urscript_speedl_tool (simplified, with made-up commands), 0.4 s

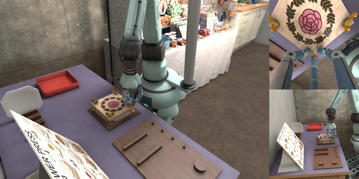R -13 494 664, 0 100 0, 55 0 84, 19, tips 0 -18 146, 16 9 146, -14 9 146. Base. Camera 560, 1 54 84, 100 -1 0

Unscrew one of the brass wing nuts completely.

speedl(in_tool([-0.004, 0.004, -0.007, 0.01, 0.01, 0.93]), a=5)
rq_move(226)
set_thumb([0.000, 0.000, 0.000])
set_index([0.000, 0.000, 0.000])
set_middle([-0.002, 0.003, -0.001])
set_base([0.000, 0.000, 0.000])
